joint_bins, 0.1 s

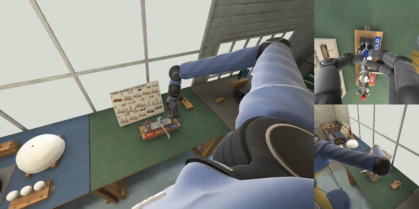R joints 95 73 -117 120 -70 -10 -33, 556 -484 138, 0 0 -100, -98 22 0, 8, tips 0 -19 159, 15 14 161, -15 9 159. Torso joints 895. Base. Camera 123 -56 862, 58 -40 -71, -57 -82 0

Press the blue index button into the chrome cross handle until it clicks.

128 128 128 128 128 128 128 10 128 125 130 128 131 129 128 128 128 128 128 128 128
